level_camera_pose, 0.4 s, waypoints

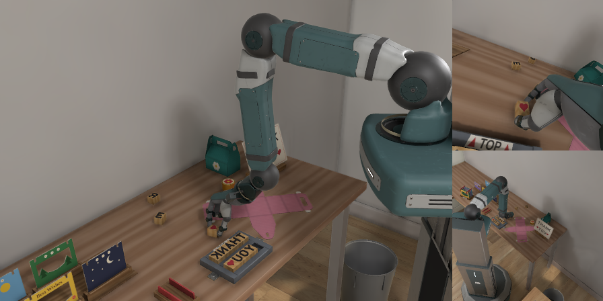R -57 786 1085, -29 94 -20, -57 0 82, 21, tips 15 22 125, 16 72 125, 6 45 63. Base. Camera 811, -1 45 89, 100 3 0
R486697521471594480443500582021t500500500i500500500m500500500 B500500500

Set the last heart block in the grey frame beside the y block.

R485696521489599487426500567015t500505500i499495500m500499511
